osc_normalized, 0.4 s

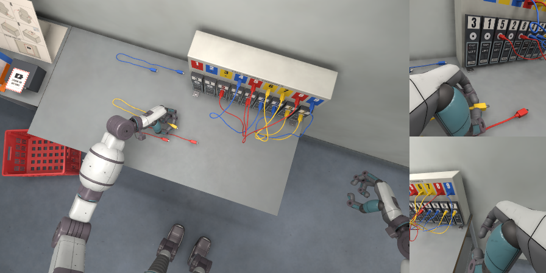R 651 -403 263, -9 59 -80, 100 5 -7, 13, tips 24 35 133, 26 82 135, 9 55 93. L 621 300 24, -1 -59 -80, -100 1 0, 1, tips 25 -42 132, 27 -72 135, 9 -56 80. Base. Camera 463 57 1286, 14 7 -99, 43 -90 -1

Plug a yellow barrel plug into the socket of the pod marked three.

[0.000, 0.000, 0.000, 0.000, 0.000, 0.000, 0.78, 0.000, 0.000, 0.000, 0.000, 0.000, 0.000, 0.000, 0.000, 0.000, -0.002, -0.001, 0.030, 0.000, 0.000, 0.000, 1.00, 0.000, 0.000, 0.000, 0.000, 0.000, 0.000, 0.000, 0.001, 0.007, 0.000, 0.000, 0.000]
